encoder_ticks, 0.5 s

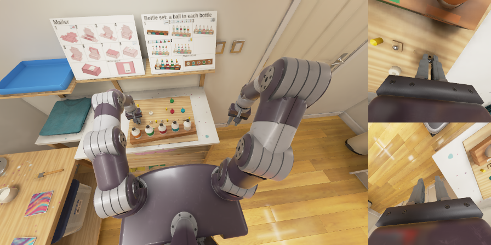R joints 25 8 25 110 0 38 0, 357 -330 220, -2 0 -100, 43 90 0, 28. L joints 9 58 19 64 0 39 -1, 555 263 43, 1 0 -100, -14 99 0, 12. Torso joints 794. Base. Camera 13 -9 807, 54 -7 -84, -13 -99 0
2338,2141,2331,3296,2045,2481,2048,28,2145,2706,2264,2771,2049,2493,2042,12,794,0,0,2048

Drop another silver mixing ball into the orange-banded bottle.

2338,2140,2331,3296,2045,2481,2048,28,2144,2480,2281,2934,2049,2542,2044,9,794,0,0,2048
